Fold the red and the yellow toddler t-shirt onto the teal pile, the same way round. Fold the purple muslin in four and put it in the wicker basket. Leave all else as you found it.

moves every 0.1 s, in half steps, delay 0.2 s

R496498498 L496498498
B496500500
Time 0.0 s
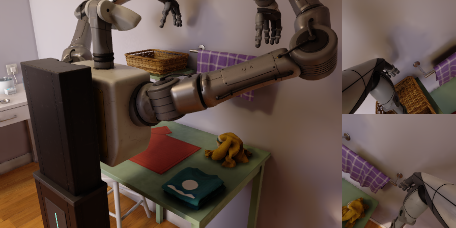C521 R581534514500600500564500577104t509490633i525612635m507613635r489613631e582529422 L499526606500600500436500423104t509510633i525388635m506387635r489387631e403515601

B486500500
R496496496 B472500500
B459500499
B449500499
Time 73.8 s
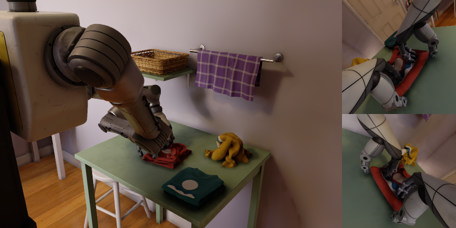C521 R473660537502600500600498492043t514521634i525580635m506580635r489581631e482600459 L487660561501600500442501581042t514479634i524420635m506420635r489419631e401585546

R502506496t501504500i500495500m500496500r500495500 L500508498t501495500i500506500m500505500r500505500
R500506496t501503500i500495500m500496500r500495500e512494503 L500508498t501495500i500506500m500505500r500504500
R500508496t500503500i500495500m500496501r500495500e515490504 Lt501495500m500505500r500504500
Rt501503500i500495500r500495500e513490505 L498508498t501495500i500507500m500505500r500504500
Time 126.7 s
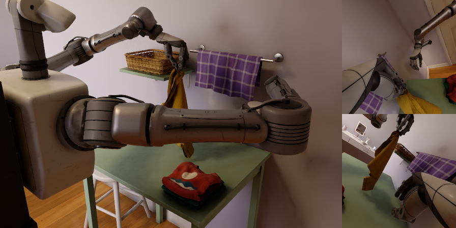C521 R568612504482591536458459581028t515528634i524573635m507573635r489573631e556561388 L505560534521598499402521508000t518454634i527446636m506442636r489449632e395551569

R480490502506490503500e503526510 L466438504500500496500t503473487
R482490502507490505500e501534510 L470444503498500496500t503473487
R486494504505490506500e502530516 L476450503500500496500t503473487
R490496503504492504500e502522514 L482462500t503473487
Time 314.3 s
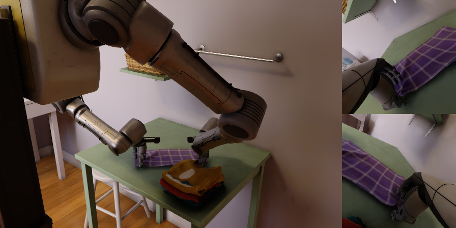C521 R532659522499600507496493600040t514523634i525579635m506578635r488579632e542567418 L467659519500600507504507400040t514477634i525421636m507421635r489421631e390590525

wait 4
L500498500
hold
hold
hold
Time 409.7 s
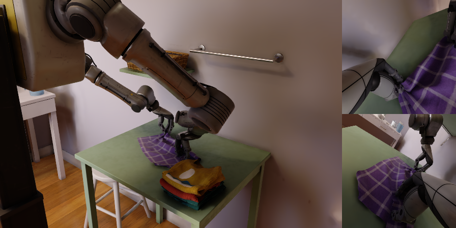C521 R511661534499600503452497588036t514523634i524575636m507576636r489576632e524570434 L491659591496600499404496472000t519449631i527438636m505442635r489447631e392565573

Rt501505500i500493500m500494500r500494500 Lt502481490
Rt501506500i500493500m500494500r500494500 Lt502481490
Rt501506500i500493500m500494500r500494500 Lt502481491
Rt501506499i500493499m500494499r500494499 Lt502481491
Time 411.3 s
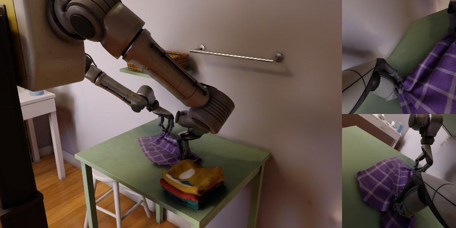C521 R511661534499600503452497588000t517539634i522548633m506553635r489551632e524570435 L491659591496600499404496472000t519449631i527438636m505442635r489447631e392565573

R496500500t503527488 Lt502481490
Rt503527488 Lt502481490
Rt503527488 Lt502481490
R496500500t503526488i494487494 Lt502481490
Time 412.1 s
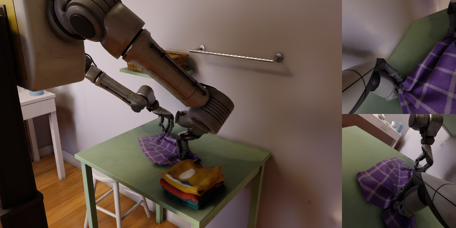C521 R511662534498600503452496588000t517543633i526549634m505553634r489551632e524570435 L491659591496600499404496472000t519449631i527438636m505442635r489447631e392565573

Rt503526488 Lt502481490
Rt503526488 Lt502481490
Rt503526488 Lt502481491
Rt503526488 Lt502481491
Rt503526488 Lt502481490
Rt503526488 Lt502481490
Rt503526488 Lt502481490
Rt503526488 Lt502481490
R496494498t503526488 Lt502481491
R496488498t503526488 Lt502481491
R496482498t503526488 Lt502481490
R494478499t503526488 Lt502481490
R492476497t503526488 Lt502481490
R487476495t503526488 Lt502481490
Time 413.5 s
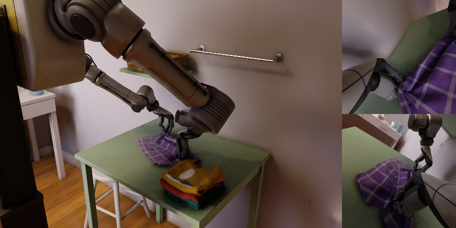C521 R511660534498600503452497588000t517543633i526549634m505553634r489551632e525569434 L492659591496600499404496472000t519449631i527438636m505442635r489447631e392565573

R492484497t503526488 Lt502481491
Rt503526488 Lt502481491
Rt503526488 Lt502481490
Rt503526488 Lt502481490
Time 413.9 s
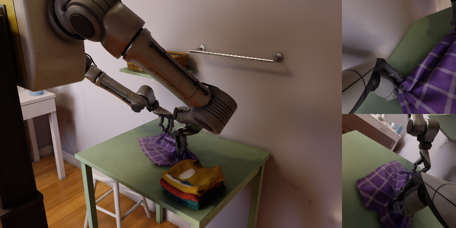C521 R509656534498600503452497588000t517543633i526549634m505553634r489551632e525569432 L491659591496600499404496472000t519449631i527438636m505442635r489447631e392565573

R496498500t503526488 Lt502481490
R492496499500504500500t503526488 Lt502481490
R486494498500506500500t503526488 Lt502481491
R475492497500510500500t503526488 Lt502481491
R470492497500512500500t503526488 Lt502481490
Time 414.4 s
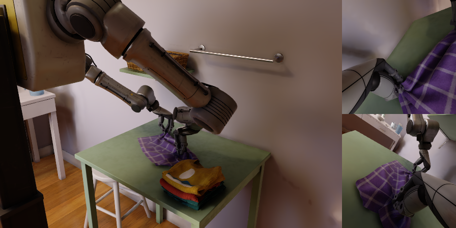C521 R509656534498600503453497588000t517543633i526549634m505553634r489551632e525569432 L492659591496600499404496472000t519449631i527438636m505442635r489447631e392565573

R468492498500516500500t503526488 Lt502481490
R468494500500516500500t503526488 Lt502481490
R470498499500514500500t503526488 Lt502481490
R474498501502512498500t503526488 Lt502481491
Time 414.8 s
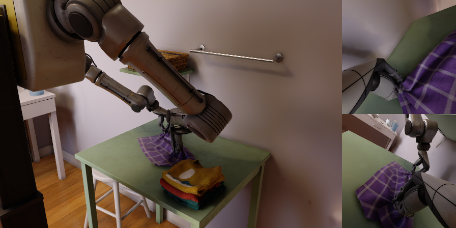C521 R503654534498600503461496592000t517543633i526549634m505553634r489551632e520574428 L491659591496600499404496472000t519449631i527438636m505442635r489447631e392565573

R480498502502510498500t503526488 Lt502481491
R486498500500508500500t503526488 Lt502481490
R492498499t503526488 Lt502481490
Rt503526488 Lt502481490
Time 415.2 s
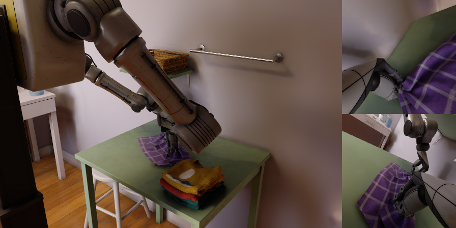C521 R498654534499600504470496595000t517543633i526549634m505553634r489551632e514580425 L491659591496600499404496472000t519449631i527438636m505442635r489447631e392565573

Rt503526488 Lt502481490
Rt503526488 Lt502481491
Rt503526488 Lt502481491
R492498499500502500500t503526488 Lt502481490
R486498502500504500500t503526488 Lt502481490
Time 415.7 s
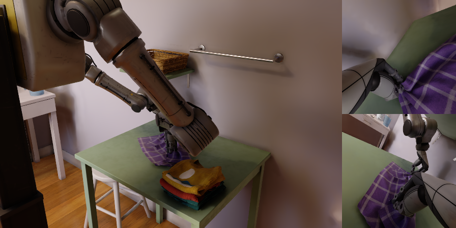C521 R497654534499600503472496596000t517543633i526549634m505553634r489551632e512581424 L491659591496600499404496472000t519449631i527438636m505442635r489447631e392565573

R478500502500508500500t503526488 Lt502481490
R474500503500510498500t503526488 Lt502481490
R470498503500512498500t503526488 Lt502481491
R470498505500514500500t503526488 Lt502481491
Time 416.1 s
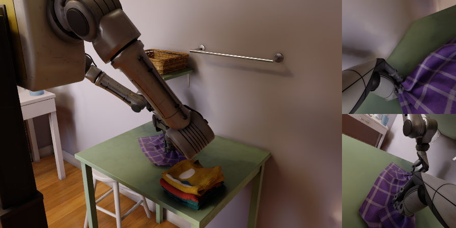C521 R495654534498600503475496597000t517543633i526549634m505553634r489551632e510583424 L491659591496600499404496472000t519449631i527438636m505442635r489447631e392565573

R470500505500512500500t503526488 Lt502481490
R472502505502512500500t503526488 Lt502481490
R474506505502512500500t503526488 Lt502481490
R474510503500512500500t503526488 Lt502481490
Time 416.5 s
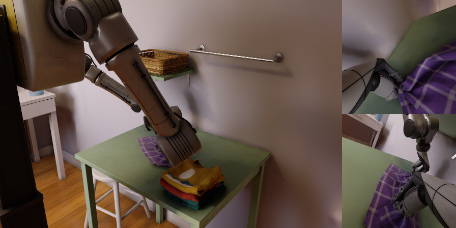C521 R489654536499600503485497599000t517543633i526549634m505553634r489551632e502589424 L491659591496600499404496472000t519449631i527438636m505442635r489447631e392565573

R482514502500510498500t503526488 Lt502481491
R492516501500506498500t503526488 Lt502481491
R498514500500504500500t503526488 Lt502481490
R500510500t503526488 Lt502481490
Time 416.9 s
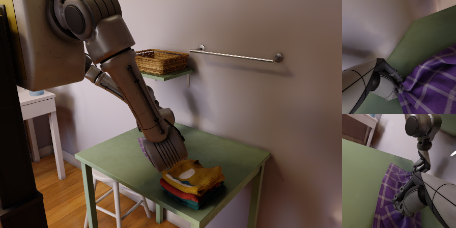C521 R485656537499600504492496600000t517543633i526549634m505553634r489551632e493594423 L491659591496600499404496472000t519449631i527438636m505442635r489447631e392565573

Rt503526488 Lt502481490
R498500498t503526488 Lt502481490
Rt503526488 Lt502481491
Rt503526488 Lt502481491
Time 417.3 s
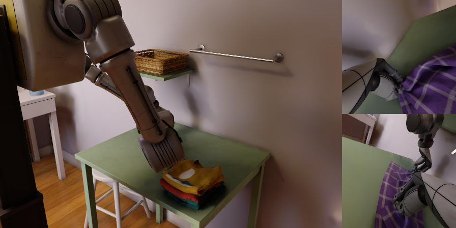C521 R485659537499600503494497600000t517543633i526549634m505553634r489551632e491594424 L491659592496600499404496472000t519449631i527438636m505442635r489447631e392565573

Rt503526488 Lt502481490
Rt503526488 Lt502481490
Rt503526488 Lt501481491
Rt503526488 Lt500490495i496512495m501502498r500494501
Rt503526488 Lt497511501i498496498m501489500r500482501
Rt503526488 Lt495528503i499482500m501481501r500477501
Rt503526488 Lt495531503i499484499m500484500r500485500
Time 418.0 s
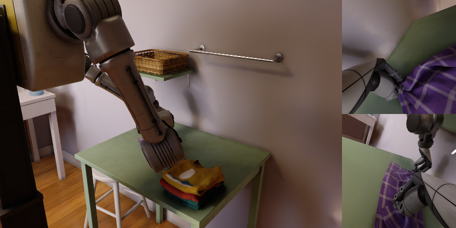C521 R484659537499600503494497600000t517543633i526549634m505553634r489551632e491594424 L491659592496600499404496472000t519449631i526437636m506441635r489443632e392565573

Rt503526488 Li500486500m500487500r500491499
Rt503526488 Lt499508500i500496499m500494500r500494499
Rt503526488 Lt500501500i500499500
Rt503526488
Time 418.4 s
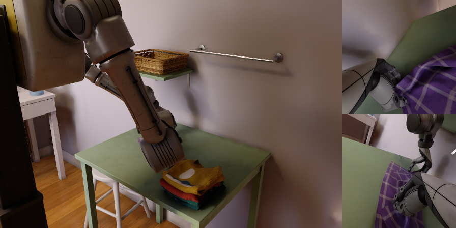C521 R484659537499600503494497600000t517543633i526549634m505553634r489551632e491594424 L491659592496600499404496472040t514478634i525421635m506422635r489424632e392565573

Rt503526488
Rt503526488
Rt503526488
Rt503526488 L498496498
Rt503526488 L496490498502500496500
Rt503526488 L496482496503498492500
Rt503526488 L491472495503498488500
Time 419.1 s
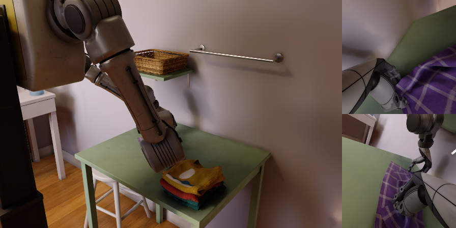C521 R484659537499600503494497600000t517543633i526549634m505553634r489551632e491594424 L491659591496600499404496472043t514479634i525420635m506419635r489419631e392565573

Rt503526488 L487466491503496488500
Rt503526488 L482468486503490492500
Rt503526488 L482474480502484496500
Rt503526488 L479482474500482498500
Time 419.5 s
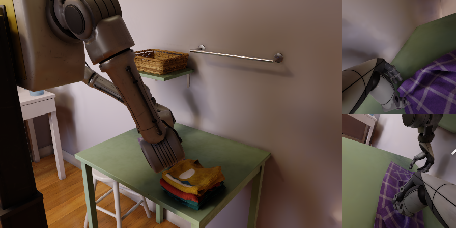C521 R484659537499600503494497600000t517543633i526549634m505553634r489551632e491594424 L490653591505600501405505470043t514479634i525420635m506419635r489419631e384568574

Rt503526488 L476486468500482500500
Rt503526488 L474492467500480502500e478520484
Rt503526488 L474496469498480502500
Rt503526488 L474502469498480502500
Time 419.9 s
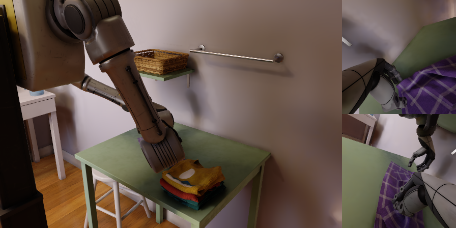C521 R484659537499600503494497600000t517543633i526549634m505553634r489551632e491594424 L486649585506600502410506457043t514479634i525420635m506419635r489419631e376573571

Rt503526488 L476506468500480502500
Rt503526488 L479506470500482502500
Rt503526488 L483506474500486502500
Rt503526488 L486506481500490502500
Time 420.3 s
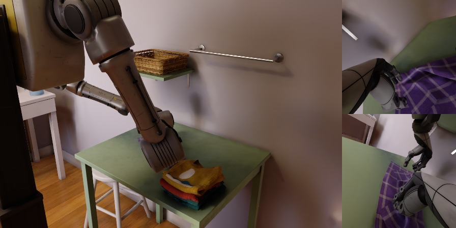C521 R484659537499600503494497600000t517543633i526549634m505553634r489551632e491594424 L480650579504600502417505444043t514479634i525420635m506419635r489419631e372578567

Rt503526488 L491506487500492500500
Rt503526488 L495504490
Rt503526488
Rt503526488
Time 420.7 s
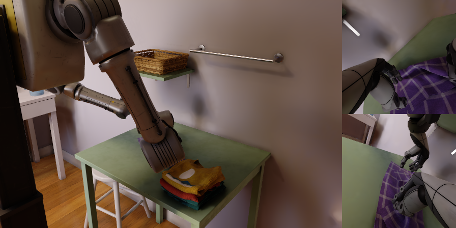C521 R484659537499600503494497600000t517543633i526549634m505553634r489551632e491594424 L478652575503600502422504438043t514479634i525420635m506419635r489419631e370582562

Rt503526488
Rt503526488
Rt503526488 L498506498500496500500
Rt503526488 L500516496500492500500
Rt503526488 L500526496500492500500
Rt503526488 L500530498
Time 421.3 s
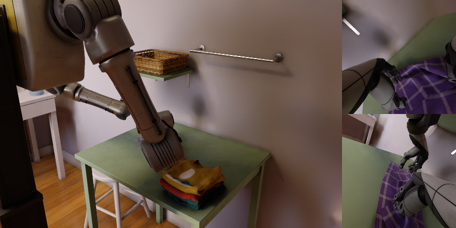C521 R484659537499600503494497600000t517543633i526549634m505553634r489551632e491594424 L478652575503600502422504437043t514479634i525420635m506419635r489419631e370583561

Rt503526488 L500530498500498500500
Rt503526488 L498526498
Rt503526488 L498518498e508502497
Rt503526488 L498512498
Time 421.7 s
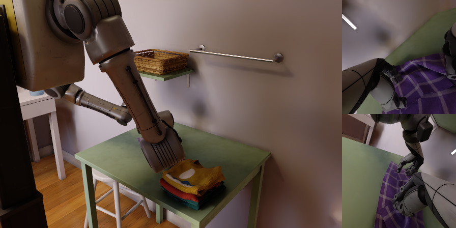C521 R484659537499600503494497600000t517543633i526549634m505553634r489551632e491594424 L478659575503600502425503434043t514479634i525420635m506419635r489419631e372585557

Rt503526488
Rt503526488 L498502498
Rt503526488
Rt503526488
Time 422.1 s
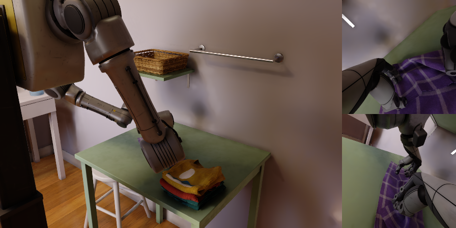C521 R484659537499600503494496600000t517543633i526549634m505553634r489551632e491594424 L478661574503600502425503434043t514479634i525420635m506419635r489419631e373586557

Rt503526488 Lt500499501i500501500m500501500r500501500
Rt503526488 L498502498t501496500i500504500m500505500r500505500
Rt503526488 L496502498i500504500
Rt503526488 L496502496t501495500i500504500m500505500r500505500
Rt503526488 L496502496i500504500m500505500r500505500
Rt503526488 L496502496i500504500m500505500r500505500
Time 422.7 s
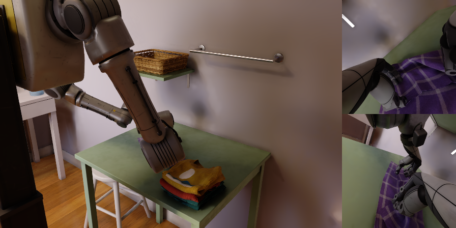C521 R484659537499600503494496600000t517543633i526549634m505553634r489551632e491594424 L478661574502600502425503434037t514477634i525423635m506424635r489424631e373586557

Rt503526488 L496502496t501496500i500504500m500505500r500505500
Rt503526488 L496502496t501496500i500504500m500505500r500505500
Rt503526488 L496502496t501496500i500504500m500505500r500505500
Rt503526488 L496502496t501496500i500504500m500505500r500505500
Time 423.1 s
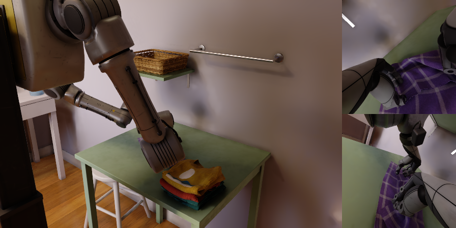C521 R484659537499600503494496600000t517543633i526549634m505553634r489551632e491594424 L477661574502600502425503434028t515473634i525428635m506430635r489430631e372586557

Rt503526488 L496502496t501496500i500504500m500505500r500505500
Rt503526488 L496502496t501496500i500504500m500505500r500505500
Rt503526488 L496502496t501495500i500505500m500505500r500505500
Rt503526488 L496502496t501495500i500505500m500505500r500505500
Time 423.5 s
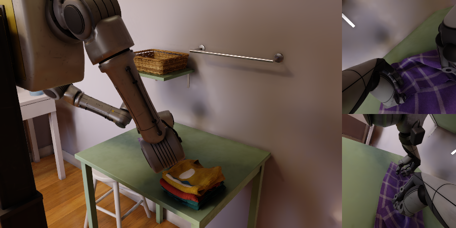C521 R484659537499600503494497600000t517543633i526549634m505553634r489551632e491594424 L477661573502600502425503434019t515470634i525433635m506436635r489436631e371586557

Rt503526488 Lt501495500i500505500m500505500r500505500
Rt503526488 Lt501495500i500505500m500505500r500505500
Rt503526488 Lt501495500i500505500m500505500r500505500
Rt503526488 Lt501495500i500505500m500506500r500505500
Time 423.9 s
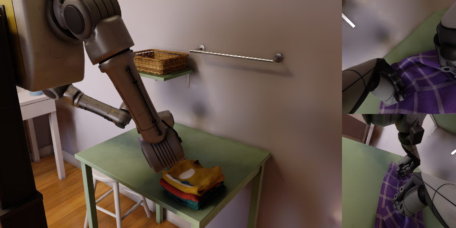C521 R484659537499600503494496600000t517543633i526549634m505553634r489551632e491594424 L476661573503600502425503434008t516465634i525439635m506443636r489443631e371586556

Rt503526488 Lt501494500i500505500
Rt503526488 Lt501494500i500506499m500501499
Rt503526488 Lt501492500
Rt503526488 Lt502487496i498506498m500506498
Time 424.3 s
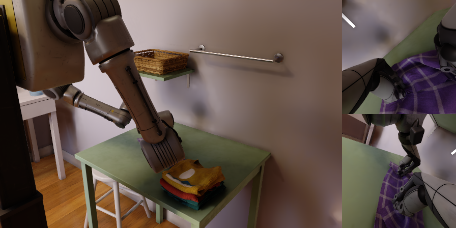C521 R484659537499600503494497600000t517543633i526549634m505553634r489551632e491594424 L477661573503600502425504434000t516462635i525445636m506447636r489448632e371586556

Rt503526488 Lt503476490i497511495m499510496
Rt503526488 L498498500t504467484i495516492m499513494
Rt503526488 L496492498t504470486
Rt503526488 L496482502500504500500t503473487i494516493
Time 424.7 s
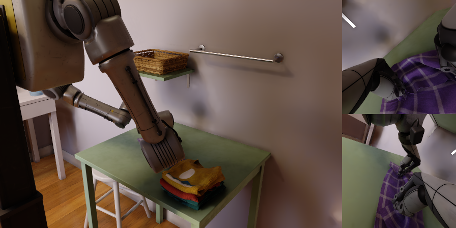C521 R484659537499600503494497600000t517543633i526549634m505553634r489551632e491594424 L476661573503600502425504434000t518455634i526448635m506450635r489448632e371586556

Rt503526488 L494478505500508500500t503473487m497507496
Rt503526488 L495476511500510500500t503473487
Rt503526488 L495478513500512500500t503473487i495517492
Rt503526488 L497486510t501486494i498507496m501497499r500496500
